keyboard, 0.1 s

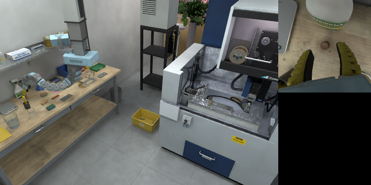R -1391 1335 1974, -39 92 2, 2 -1 100, 61. Base. Camera 1429, 0 56 83, 100 0 0

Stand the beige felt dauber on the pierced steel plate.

> a4 f10 x1
